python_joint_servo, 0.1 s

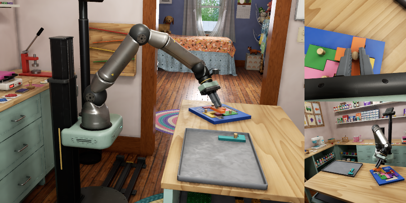R joints 8 31 35 97 -69 55 100, 652 75 80, 50 -39 -77, -62 -79 0, 13. Torso joints 336. Base. Camera 564 -1468 524, -15 95 -28, 99 16 3
arm.servo_j([0.140, 0.549, 0.614, 1.700, -1.196, 0.958, 1.747])
arm.gripper.move(0.013)
torso.move(0.336)
base.move(0.000, 0.000, 0.000)

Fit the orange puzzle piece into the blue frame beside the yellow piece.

arm.servo_j([0.122, 0.563, 0.602, 1.697, -1.203, 0.970, 1.780])
arm.gripper.move(0.000)
